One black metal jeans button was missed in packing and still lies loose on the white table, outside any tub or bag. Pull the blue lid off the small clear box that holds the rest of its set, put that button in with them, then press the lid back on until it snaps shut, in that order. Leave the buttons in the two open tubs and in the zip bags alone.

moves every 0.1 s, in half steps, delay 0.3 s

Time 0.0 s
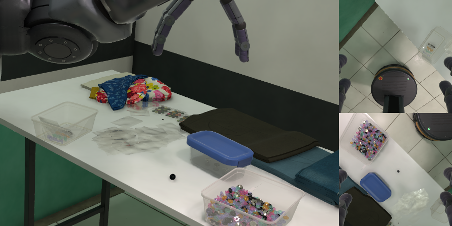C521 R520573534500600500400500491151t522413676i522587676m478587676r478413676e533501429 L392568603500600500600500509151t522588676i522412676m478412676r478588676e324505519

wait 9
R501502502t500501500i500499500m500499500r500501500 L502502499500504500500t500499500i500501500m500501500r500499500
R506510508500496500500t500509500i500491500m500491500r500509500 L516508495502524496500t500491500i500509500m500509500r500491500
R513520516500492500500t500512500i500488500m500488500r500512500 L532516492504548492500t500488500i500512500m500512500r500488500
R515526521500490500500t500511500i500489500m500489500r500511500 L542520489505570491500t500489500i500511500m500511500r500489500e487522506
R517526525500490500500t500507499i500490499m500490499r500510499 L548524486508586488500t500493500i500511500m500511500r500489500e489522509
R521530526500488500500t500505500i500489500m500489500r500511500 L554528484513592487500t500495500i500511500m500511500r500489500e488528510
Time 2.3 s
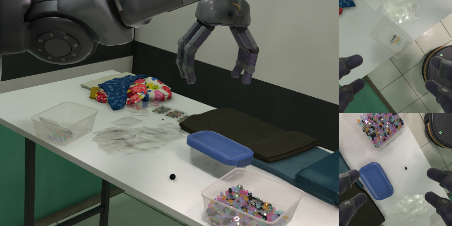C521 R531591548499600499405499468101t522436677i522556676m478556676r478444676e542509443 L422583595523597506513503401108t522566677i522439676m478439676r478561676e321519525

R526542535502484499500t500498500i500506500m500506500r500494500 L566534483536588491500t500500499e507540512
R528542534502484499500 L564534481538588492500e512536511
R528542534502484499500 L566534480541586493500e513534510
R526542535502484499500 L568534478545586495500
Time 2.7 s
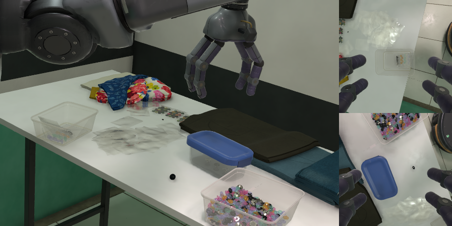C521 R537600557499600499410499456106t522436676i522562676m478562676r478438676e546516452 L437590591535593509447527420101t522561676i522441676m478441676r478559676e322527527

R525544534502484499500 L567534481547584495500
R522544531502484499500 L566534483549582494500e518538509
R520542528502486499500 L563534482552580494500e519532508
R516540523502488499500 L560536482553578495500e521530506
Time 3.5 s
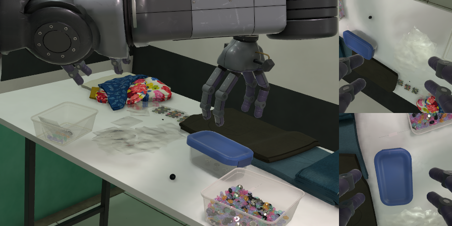C521 R547620570499600499422499437108t522436676i522564676m478564676r478436676e550535465 L467606583556582513426542552104t522561676i522439676m478439676r478561676e330543532

R499524498502496499500 L518532503542548497500
R497520500 L514528504536538497500
R497520500500498500500 L510522502529530497500
R500512500 L506512501516516500500
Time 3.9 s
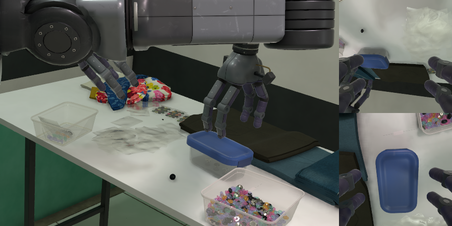C521 R549627571500600500426500433108t522436676i522564676m478564676r478436676e550540467 L476613583563576514460516590104t522561676i522439676m478439676r478561676e334549532

L501504502506504501500
hold
hold
hold
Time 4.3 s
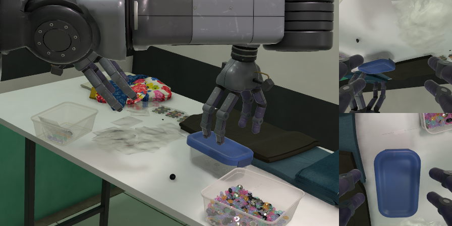C521 R548630571500600500427500432108t522436676i522564676m478564676r478436676e550541468 L478617583566573515478500598104t522561676i522439676m478439676r478561676e334552532

hold
R499520498
R495540497
R496544498
R500536500 L500500500
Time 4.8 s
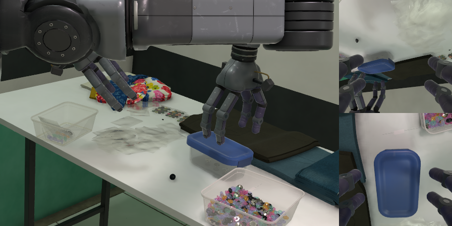C521 R548630571500600500427500432108t522436676i522564676m478564676r478436676e550541468 L478617583566573515478500597104t522561676i522439676m478439676r478561676e334552532

R500526500
R499518498
hold
R500502500
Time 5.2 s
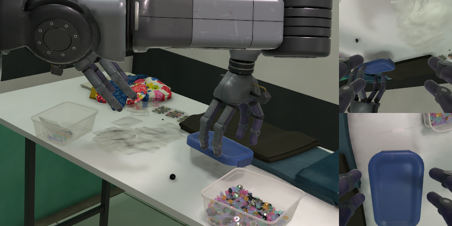C521 R548639571500600500427500432108t522436676i522564676m478564676r478436676e550544469 L478617583566573515477500597104t522561676i522439676m478439676r478561676e334552532

Rt500508500i500496500m500496500r500504500
Rt500514500i500488500m500488500r500512500
hold
Rt500496500i500499500m500499500r500501500
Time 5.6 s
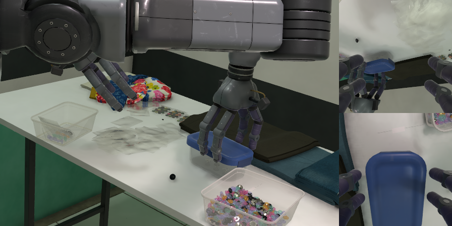C521 R548642571500600500427500432108t522436676i522564676m478564676r478436676e550545469 L478617583566573516477500597104t522561676i522439676m478439676r478561676e334552532

Rt500507500i500484500m500485500r500513500
Rt500521497i500467496m500468496r500531496
Rt500531495i500456492m500456492r500544492
Ri500458492m500458492
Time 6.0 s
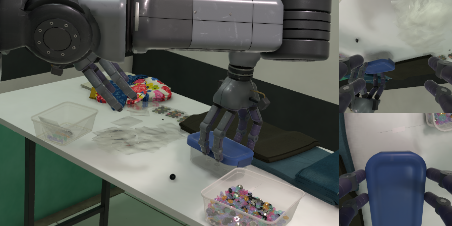C521 R548642571500600500427500432095t522444676i522558676m478558676r478444676e550545469 L478617583566573515477500597104t522561676i522439676m478439676r478561676e334552532

hold
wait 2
R497484500500498500500 Lt500502500i500497499m500497499r500503499
R496466501500496500500
R493442504500494500500
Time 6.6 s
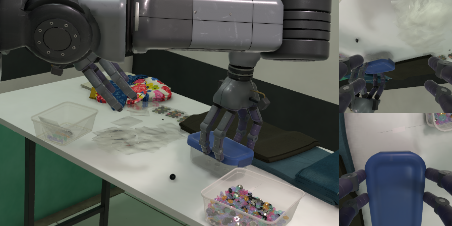C521 R548642571500600500427500432091t522445676i522555676m478555676r478445676e550545469 L478617583566573515478500597104t522561676i522439676m478439676r478561676e334552532

R488424504500492500500
R480420511500484500500
R470432517500476500500
R461458522500470500500
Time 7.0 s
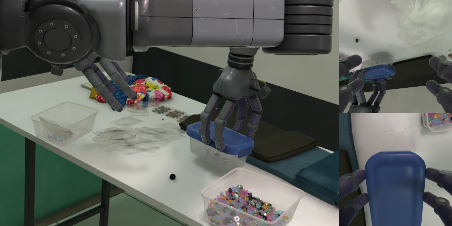C521 R547633571500600500429500429091t522445676i522555676m478555676r478445676e550542468 L478617583566573515478500597108t522563676i522436676m478436676r478564676e334552532

R456484523498466501500
R455496524498464501500
R456498525500464500500
R455500524502466499500
